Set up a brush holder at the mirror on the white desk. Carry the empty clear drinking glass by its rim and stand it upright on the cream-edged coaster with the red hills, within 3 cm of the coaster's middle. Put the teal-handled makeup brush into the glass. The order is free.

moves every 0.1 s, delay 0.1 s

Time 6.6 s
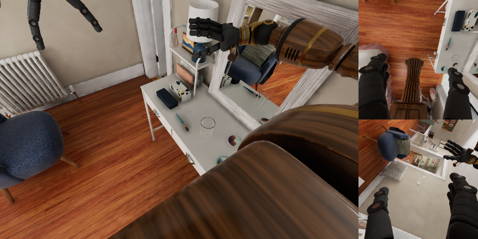C551 R513576397401514507484409462126t500425645i523574647m500574647r477574647e616558321 L424551365500600500584500554126t500576645i523426647m500426647r477426647e435516284

R501553505489513510500
R503554503488514509500
R505556500488515507500
R508555497488515505500
R509552495488514504500
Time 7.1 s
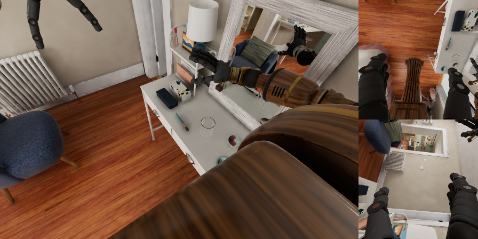C551 R514605399405501531494401486126t500425645i523574647m500574647r477574647e616581313 L424551365500600500584500554126t500576645i523426647m500426647r477426647e435516284

R509548493489512503500
R509542492490511502500
R508535492492509500500
R506527493494506500500
R504517495496504500500
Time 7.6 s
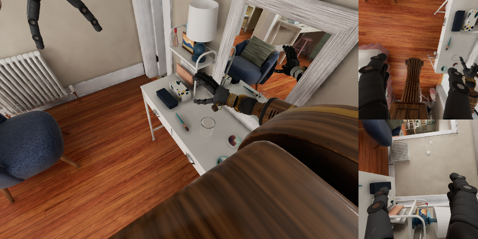C551 R519629396413504550498400505126t500425645i523574647m500574647r477574647e616595302 L424551365500600500584500554126t500576645i523426647m500426647r477426647e435516284

R502507497
R500501499
hold
hold
hold
